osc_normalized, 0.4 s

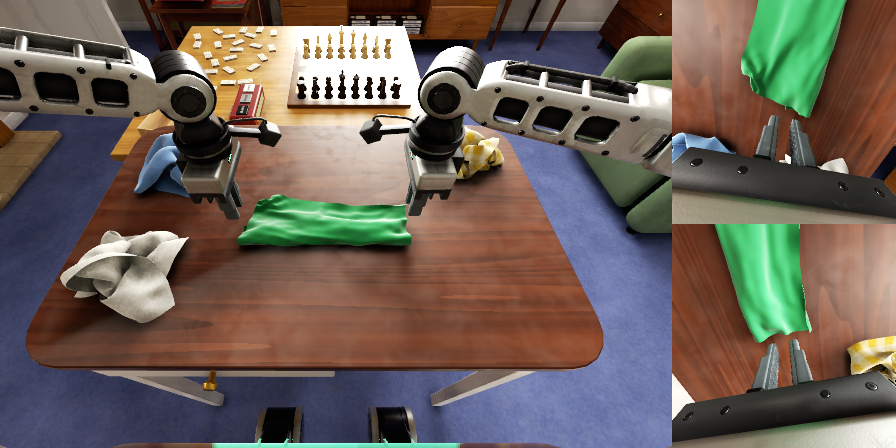R 441 -131 863, 0 -1 -100, 100 0 0, 16. L 433 171 862, -1 0 -100, -100 0 1, 16. Base. Head 0 54. Camera 112 0 1260, 58 0 -81, 0 -100 0

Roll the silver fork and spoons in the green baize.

[-0.091, 0.023, -0.012, 0.000, -0.016, 0.000, 0.71, -0.087, -0.027, -0.010, 0.003, -0.014, 0.001, 0.70, 0.000, 0.000, 0.000, 0.000, 0.000]
